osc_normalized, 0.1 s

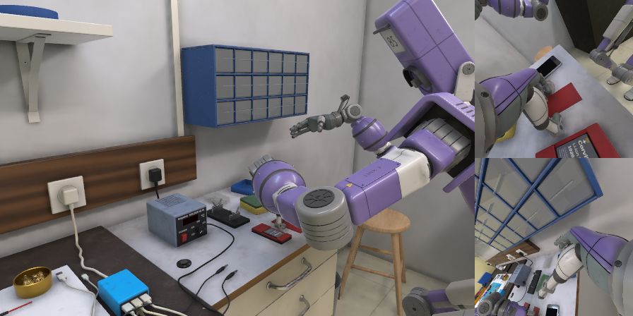R 592 -75 986, -10 95 -29, 99 7 -11, 96, tips 15 -12 123, 21 106 124, 4 106 125, -13 107 122. L 442 229 743, 0 0 -100, 0 100 0, 32, tips 16 -14 108, 16 -80 109, 6 -43 74, -10 -40 66. Camera -75 975 1180, 68 -69 -24, -71 -70 -1

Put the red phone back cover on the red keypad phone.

[0.000, 0.000, 0.000, 0.000, 0.000, 0.000, -1.00, 0.000, 0.000, 0.000, 0.000, 0.000, 0.000, 0.000, 0.000, 0.000, 0.000, 0.000, 0.000, 0.000, 0.001, 0.004, 0.000, -0.004, 0.001, 0.39, 0.000, -0.020, -0.016, 0.004, 0.018, -0.015, 0.000, 0.000, 0.000, 0.000, 0.000, 0.000]
